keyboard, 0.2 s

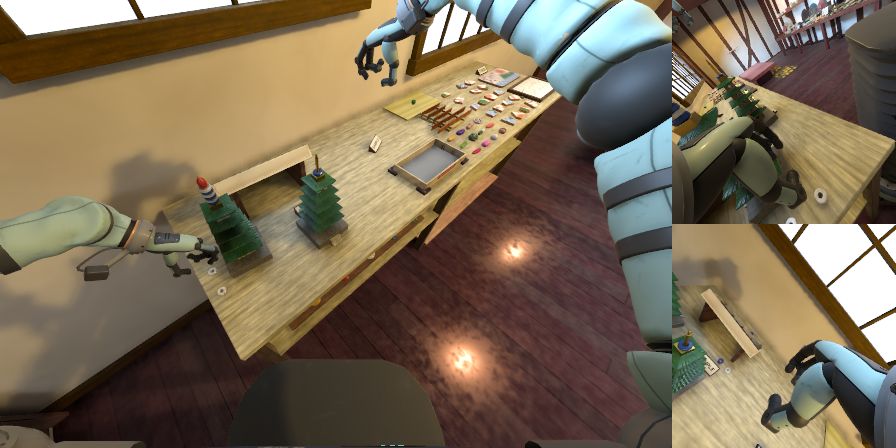R 82 202 520, 0 100 0, -72 0 70, 22, tips 14 16 91, 14 63 92, 5 36 62. L -298 459 217, 13 96 -23, -88 1 -48, 21, tips 14 -16 91, 14 -63 91, 5 -37 62. Base. Head 0 46. Camera 596, 0 80 60, 100 0 0

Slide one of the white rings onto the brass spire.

L> a5 f44 s3 e5 x1
